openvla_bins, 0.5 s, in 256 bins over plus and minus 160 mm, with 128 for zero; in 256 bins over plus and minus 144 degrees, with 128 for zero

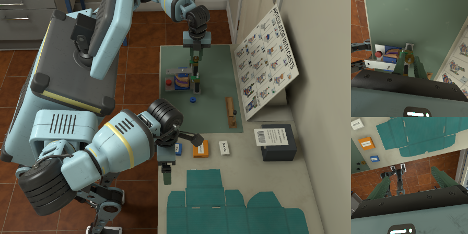R -23 131 1088, 1 63 78, 2 78 -63, 110. L 87 -251 1603, 1 62 79, 100 2 -3, 23. Base. Camera 1206, -1 -63 -78

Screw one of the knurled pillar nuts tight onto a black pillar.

128 128 128 128 128 128 255 128 128 128 129 163 172 31 128 128 128
